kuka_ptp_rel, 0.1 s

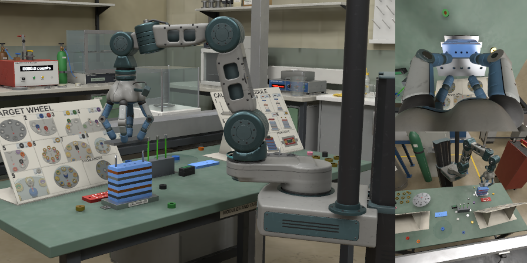R joints -13 8 6 96 1 78 -11, 572 60 1061, 0 0 -100, 97 26 0, 59, tips 0 -39 157, 39 0 157, 0 39 157, -39 0 157. Torso joints 581. Base. Camera -112 1550 1342, 30 -94 -16, -95 -30 1

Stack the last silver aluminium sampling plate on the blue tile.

PTP_REL {A1 -0.28, A2 0.02, A3 -0.52, A4 2.24, A5 0.00, A6 -1.74, A7 0.26}
GRIP(44.8)
